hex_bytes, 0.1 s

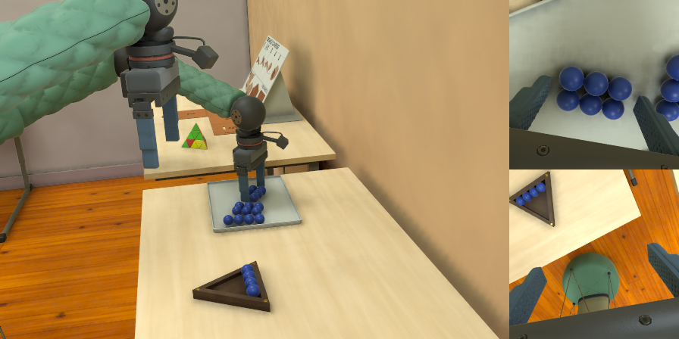R -153 271 822, 0 100 0, -12 0 -99, 110. L -38 601 1414, 0 100 0, -41 0 -91, 91. Camera 1389, -2 36 93, 100 6 0

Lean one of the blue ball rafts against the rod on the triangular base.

8008008008008008000007FF7FD8078008008002C8
